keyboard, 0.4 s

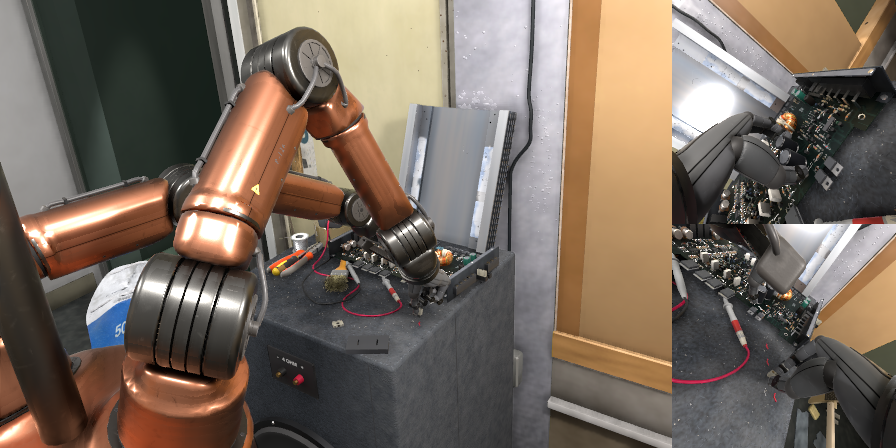R 90 559 904, -25 96 13, 73 10 67, 0, tips 13 32 104, 14 45 105, 5 38 53, -8 36 47. L 105 552 1060, 16 98 11, -81 20 -55, 40, tips 13 -12 104, 19 -64 105, 5 -66 105, -8 -36 47. Camera 579, -4 39 92, 99 10 0

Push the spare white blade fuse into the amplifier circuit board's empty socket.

R> f4 w1 L> x15
